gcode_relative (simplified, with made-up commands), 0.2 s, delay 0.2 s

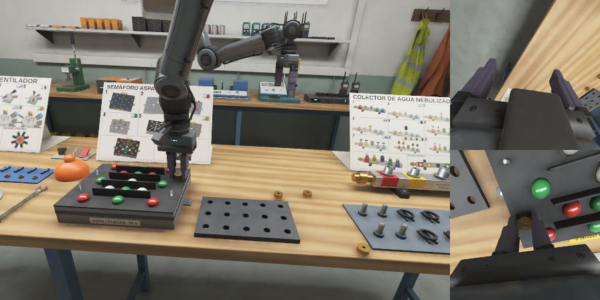R -29 -356 70, 0 0 -100, -91 42 0, 24. L 461 -51 271, 0 0 -100, 0 -100 0, 94. Base. Camera -104 -979 399, 30 88 -38, 95 -30 4

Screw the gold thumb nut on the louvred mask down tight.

T1 G91 G1 X0.0 Y0.0 Z0.0 A0.0 B0.0 C-23.4 S0.2
